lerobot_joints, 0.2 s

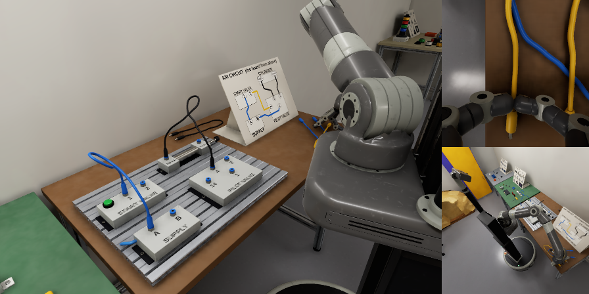R joints 59 66 -46 82 35 65 -119, 90 -635 11, 0 1 -100, 95 -30 0, 0, tips 0 -14 159, 30 115 165, 0 7 161, -30 119 161. Torso joints 780. Base. Camera 137 617 590, 34 -80 -50, -92 -39 -1
{"j1.pos": 59.0, "j2.pos": 66.4, "j3.pos": -45.6, "j4.pos": 81.6, "j5.pos": 35.4, "j6.pos": 64.6, "j7.pos": -118.6, "grip.pos": 0, "thumb_x.pos": 0.0, "thumb_y.pos": -13.7, "thumb_z.pos": 159.2, "index_x.pos": 30.3, "index_y.pos": 114.7, "index_z.pos": 165.5, "middle_x.pos": 0.0, "middle_y.pos": 7.4, "middle_z.pos": 160.8, "ring_x.pos": -30.3, "ring_y.pos": 119.0, "ring_z.pos": 161.5, "t1.pos": 780.5, "forward.pos": 0.0, "left.pos": 0.0, "turn_left.pos": 0.0}

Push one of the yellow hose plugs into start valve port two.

{"j1.pos": 58.6, "j2.pos": 64.9, "j3.pos": -46.2, "j4.pos": 81.9, "j5.pos": 33.8, "j6.pos": 65.9, "j7.pos": -118.5, "grip.pos": 0, "thumb_x.pos": 0.0, "thumb_y.pos": 2.7, "thumb_z.pos": 148.5, "index_x.pos": 30.3, "index_y.pos": 109.9, "index_z.pos": 168.8, "middle_x.pos": 0.0, "middle_y.pos": -16.8, "middle_z.pos": 143.4, "ring_x.pos": -30.3, "ring_y.pos": 111.0, "ring_z.pos": 167.4, "t1.pos": 780.5, "forward.pos": 0.0, "left.pos": 0.0, "turn_left.pos": 0.0}
